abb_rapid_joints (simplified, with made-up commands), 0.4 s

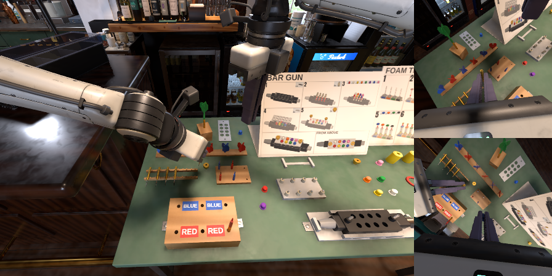R joints 111 22 -93 81 -71 98 -162, 491 -95 1100, 0 0 -100, 66 -75 0, 6. L joints 116 29 -119 121 67 -48 72, 478 25 982, 48 -30 -83, -54 -84 0, 7. Torso joints 377. Base. Camera 152 1 1351, 72 1 -69, 2 -100 0
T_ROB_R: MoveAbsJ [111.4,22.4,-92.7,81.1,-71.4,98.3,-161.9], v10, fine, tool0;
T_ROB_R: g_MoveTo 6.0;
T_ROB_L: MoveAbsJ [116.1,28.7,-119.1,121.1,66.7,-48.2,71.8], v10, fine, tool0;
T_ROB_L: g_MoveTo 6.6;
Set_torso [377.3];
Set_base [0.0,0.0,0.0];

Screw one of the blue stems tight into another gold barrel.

T_ROB_R: MoveAbsJ [111.8,15.9,-91.2,78.5,-70.4,98.6,-159.5], v150, fine, tool0;
T_ROB_R: g_MoveTo 0.4;
T_ROB_L: MoveAbsJ [104.0,42.6,-115.5,132.4,24.5,-40.0,81.2], v150, fine, tool0;
T_ROB_L: g_MoveTo 0.0;
